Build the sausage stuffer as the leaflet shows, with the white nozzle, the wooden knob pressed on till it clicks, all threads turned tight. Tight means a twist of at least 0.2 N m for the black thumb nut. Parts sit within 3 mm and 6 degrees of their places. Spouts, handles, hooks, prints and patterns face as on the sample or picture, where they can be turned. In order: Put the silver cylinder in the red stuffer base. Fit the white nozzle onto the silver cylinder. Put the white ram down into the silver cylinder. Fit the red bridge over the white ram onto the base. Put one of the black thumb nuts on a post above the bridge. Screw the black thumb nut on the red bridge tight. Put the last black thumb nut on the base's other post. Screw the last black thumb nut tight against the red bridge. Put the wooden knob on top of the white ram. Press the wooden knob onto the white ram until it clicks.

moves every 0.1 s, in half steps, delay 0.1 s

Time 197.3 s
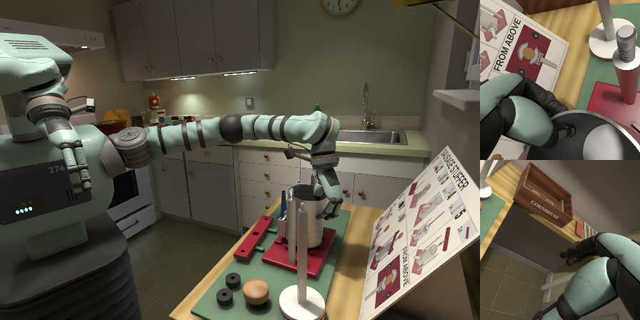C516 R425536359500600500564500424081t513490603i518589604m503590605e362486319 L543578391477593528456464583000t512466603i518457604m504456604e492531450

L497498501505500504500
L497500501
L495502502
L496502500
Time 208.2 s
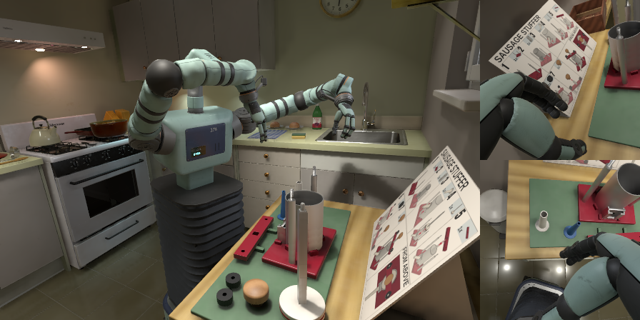C516 R516539486504569572524570432081t513490603i518589604m503590605e452495422 L585547477467594491474500596039t513487604i518435606m504435605e573522571

R541454540591564528500e508540477
R556440527596572535500e506542476
R569426507603576544500e508546477
R583420480609578551500e504550476
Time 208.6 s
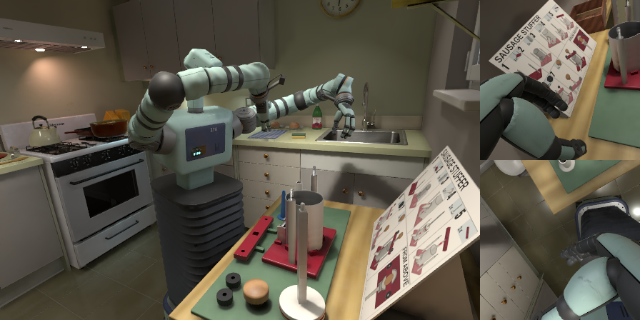C516 R530524493540512591478598497081t513490603i518589604m503590605e453503417 L585547477467594491474500596039t513487604i518435606m504435605e573522571

R594418448614580558500e505550478
R603424413620580565500e504552477
R601432392624574565500e506554481
R590430411618562549500e513550491
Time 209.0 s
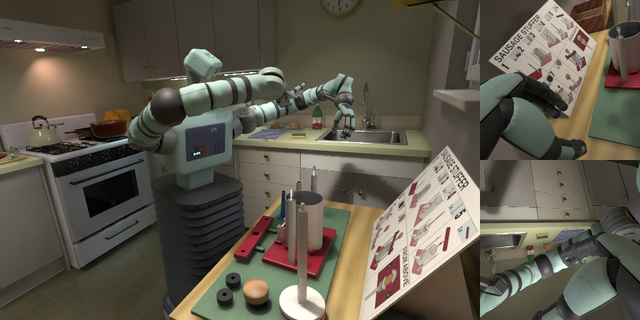C516 R551509478583481552464553577081t513490603i518589604m503590605e454511414 L585547477467594491474500596039t513487604i518435606m504435605e573522571

R576426449604554532500e529544504
R565438472592548530500e534540513
R555470481583544540500e536540516
R544506485575538549500e535536520
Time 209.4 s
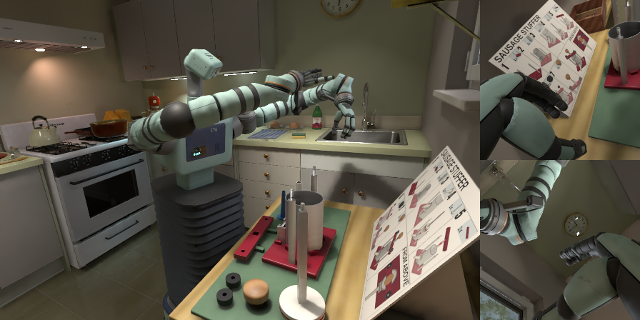C516 R571496464600494496502468595081t513490603i518589604m503590605e461520416 L585547477467594491474500596039t513487604i518435606m504435605e573522571

R529538493568530559500e531538518
R514562504560520571500e530534520
R500582496561516578500e522530514
R486588472564518582500e507516503
